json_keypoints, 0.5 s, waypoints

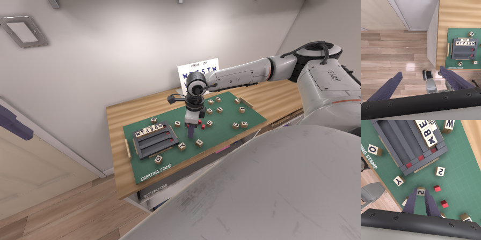R 384 -285 34, 0 0 -100, 68 -73 0, 25. L 440 200 297, 0 0 -100, 0 -100 0, 128. Base. Camera 135 -46 497, 55 -39 -74, -58 -82 0
{"right": {"points": [384.7, -285.0, 153.7, 369.0, -268.4, 33.7, 399.9, -301.6, 33.6]}, "left": {"points": [440.1, 199.5, 416.8, 440.1, 125.5, 296.8, 440.1, 273.5, 296.9]}, "base": [0.0, 0.0, 0.000]}

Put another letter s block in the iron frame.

{"right": {"points": [385.5, -281.9, 193.3, 371.2, -267.0, 73.3, 399.5, -296.9, 73.3]}, "left": {"points": [440.1, 199.5, 417.2, 440.1, 125.4, 297.2, 440.1, 273.4, 297.2]}}
